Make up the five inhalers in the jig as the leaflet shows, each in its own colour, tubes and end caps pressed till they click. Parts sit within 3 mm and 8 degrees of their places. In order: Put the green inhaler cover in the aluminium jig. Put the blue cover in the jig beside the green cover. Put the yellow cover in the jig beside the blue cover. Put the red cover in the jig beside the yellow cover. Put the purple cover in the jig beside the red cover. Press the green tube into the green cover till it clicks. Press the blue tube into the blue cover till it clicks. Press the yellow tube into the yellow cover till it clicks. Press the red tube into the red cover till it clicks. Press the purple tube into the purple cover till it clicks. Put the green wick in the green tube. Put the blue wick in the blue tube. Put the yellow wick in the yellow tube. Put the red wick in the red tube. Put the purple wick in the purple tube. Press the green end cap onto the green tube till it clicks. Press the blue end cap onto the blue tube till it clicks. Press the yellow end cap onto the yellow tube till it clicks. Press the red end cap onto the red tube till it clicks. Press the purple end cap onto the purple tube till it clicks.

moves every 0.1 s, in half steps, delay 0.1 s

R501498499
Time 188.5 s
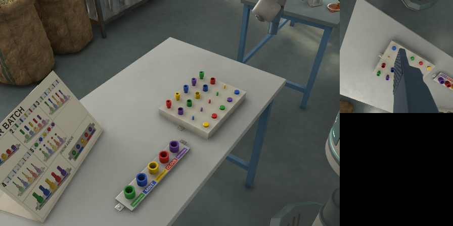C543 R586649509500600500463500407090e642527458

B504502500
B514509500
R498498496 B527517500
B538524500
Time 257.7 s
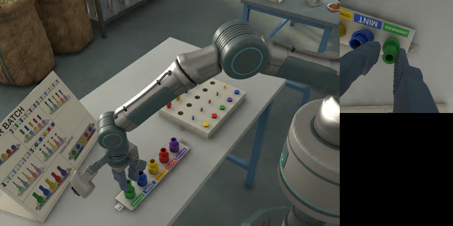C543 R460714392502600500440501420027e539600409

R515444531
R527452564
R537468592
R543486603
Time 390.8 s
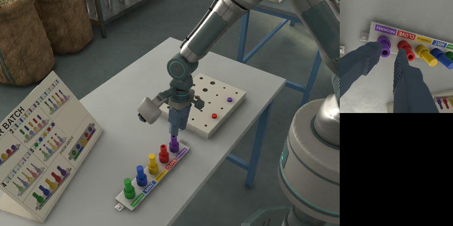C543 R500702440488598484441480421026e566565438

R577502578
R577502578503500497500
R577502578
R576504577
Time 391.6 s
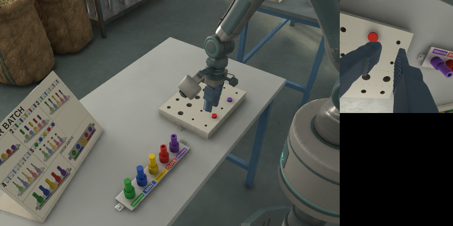C543 R530706472490598486441483421026e579560455

R522552521
R510538507
R503518500
hold
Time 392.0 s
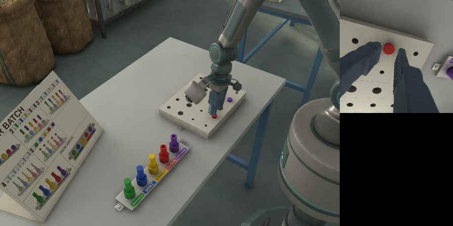C543 R534717476491599487441484421026e574566463

R501498499
hold
hold
R501502499
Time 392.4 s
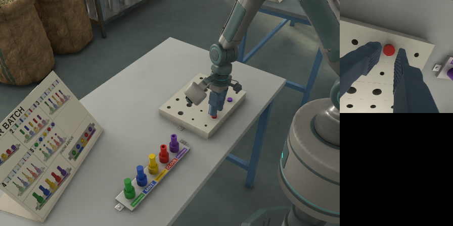C543 R534717476491599487441484421026e574566463

R501508499
R501508499
R501506499
R501504499
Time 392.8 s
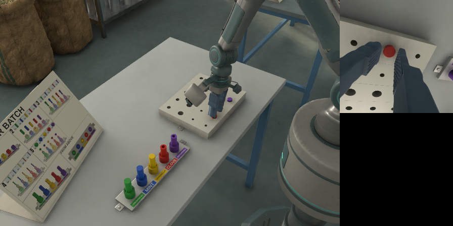C543 R534718476491599487441484421026e573568464

R501506499
R503508500
R503512500
R503510500
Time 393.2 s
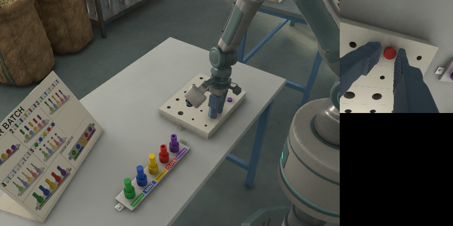C543 R534721476491599487441484421026e572569465

R503506500
R503502500
hold
hold
R503500500500500500484
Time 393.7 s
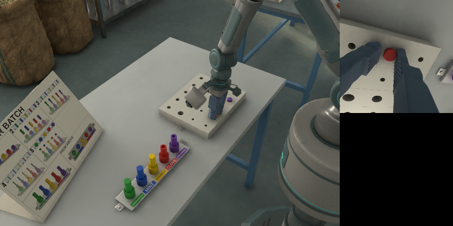C543 R534722476490599487441484421026e571570465

hold
hold
hold
hold
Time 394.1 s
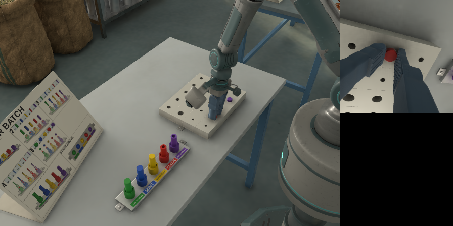C543 R534722476490599487441484421018e571570465

hold
R503490500
R501480499
R494464492
R484452479
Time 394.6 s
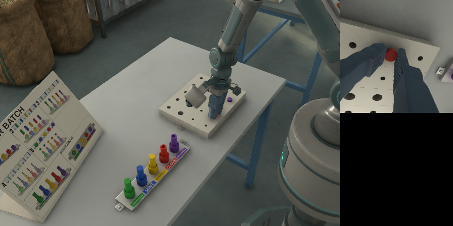C543 R534720476490599487441484421018e572569465

R461454457
R440464438499500501500
R429474427
R427480426497500503500
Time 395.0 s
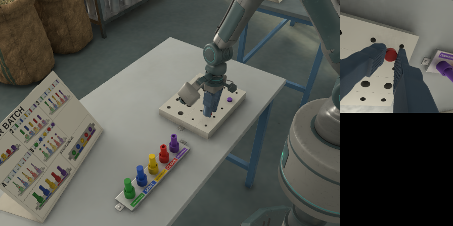C543 R525711467491599487441484421018e572564453

R429484427
R430484428496498504500
R429482427
R429484427497500503500
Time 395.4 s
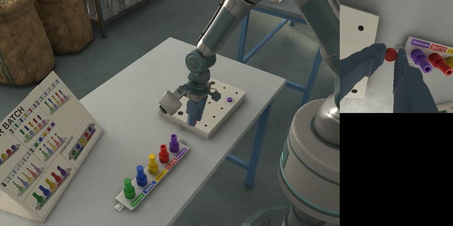C543 R510708451490598486442482421018e567565444

R429484427497500503500
R430486428
R436488434497500503500
R445494442
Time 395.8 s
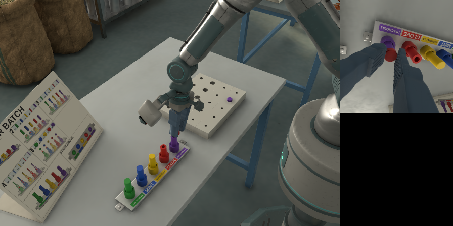C543 R494705436489598485442481421018e561569436

R461498460497500503500
R477504475
R490504490
hold
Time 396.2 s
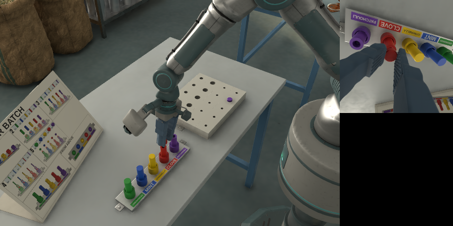C543 R487706428488598484442480421018e558571433

hold
hold
R503504503
R503512503
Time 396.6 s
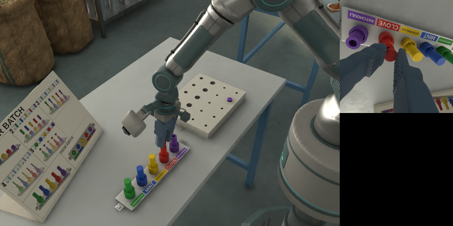C543 R486706428488598484442480421018e558572433

R503516503
R503514503
R503510503
R501508501
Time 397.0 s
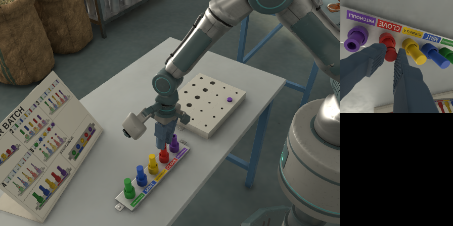C543 R486710429488598484442480421018e556574434

R503508500
R503512500
hold
hold
